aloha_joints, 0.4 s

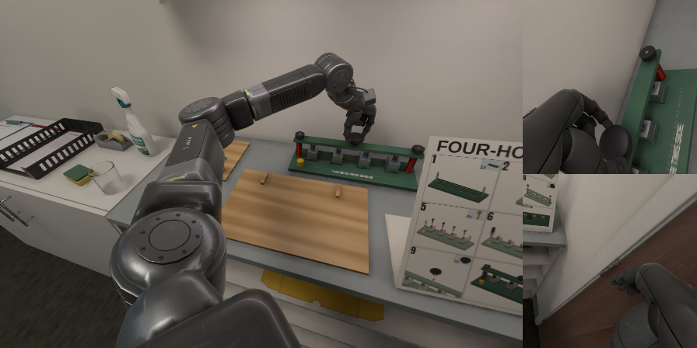R joints 117 82 -63 121 -85 102 -142, 348 -363 311, 0 0 -100, 100 0 0, 96, tips 15 -12 123, 21 106 124, 4 106 125, -13 107 122, -28 104 102. L joints 83 70 -67 83 78 -64 10, 562 470 120, 1 0 -100, -100 4 -1, 25, tips 15 -20 124, 15 -75 125, 6 -45 62, -10 -43 56, -22 -42 51. Torso joints 250. Base. Head 62 39. Camera 70 76 497, 31 69 -66, 88 -47 -7
[1.440, 1.225, -1.171, 1.441, 1.364, -1.112, 0.167, 0.26, 0.015, -0.020, 0.124, 0.015, -0.075, 0.125, 0.006, -0.045, 0.062, -0.010, -0.043, 0.056, -0.022, -0.042, 0.051, 2.035, 1.437, -1.095, 2.104, -1.488, 1.776, -2.474, 1.00, 0.015, -0.012, 0.123, 0.021, 0.106, 0.124, 0.004, 0.106, 0.125, -0.013, 0.107, 0.122, -0.028, 0.104, 0.102, 0.250, 0.000, 0.000, 0.000, 1.085, 0.684]

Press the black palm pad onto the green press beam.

[1.426, 1.228, -1.174, 1.443, 1.363, -1.096, 0.168, 0.10, 0.016, -0.037, 0.121, 0.017, -0.058, 0.122, 0.006, -0.044, 0.063, -0.011, -0.044, 0.055, -0.021, -0.041, 0.052, 2.035, 1.437, -1.095, 2.104, -1.488, 1.776, -2.474, 1.00, 0.015, -0.012, 0.123, 0.021, 0.106, 0.124, 0.004, 0.106, 0.125, -0.013, 0.107, 0.122, -0.028, 0.104, 0.102, 0.250, 0.000, 0.000, 0.000, 1.082, 0.683]
